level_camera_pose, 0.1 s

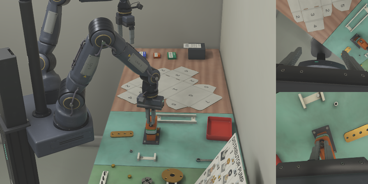R 29 943 1590, 0 100 0, -94 0 33, 11. L -79 679 1950, 0 100 0, 49 0 -87, 110. Base. Camera 1911, -1 45 89, 100 3 0
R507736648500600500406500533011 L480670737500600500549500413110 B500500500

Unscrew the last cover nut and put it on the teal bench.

R507736648500600500401500484000
